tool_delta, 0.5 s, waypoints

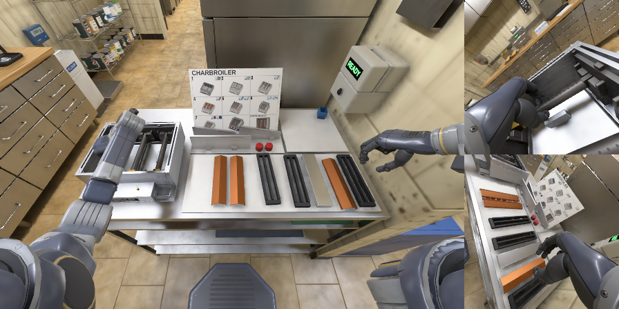R 401 410 286, 0 100 0, -64 0 77, 26, tips 15 27 125, 24 68 126, 6 67 126, -10 40 66, -21 39 60. L -482 568 438, -20 98 0, 98 20 4, 16, tips 15 -31 124, 24 -62 125, 7 -62 125, -10 -43 56, -22 -42 51. Base. Head 0 52. Camera 648, 0 79 61, 100 0 0

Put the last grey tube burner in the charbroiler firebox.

R500500500500500499501t500499499i500499500r500500500l500500500 L499501503499500500502t500502500i500498500m500498500r500500500l501500500 B500500500
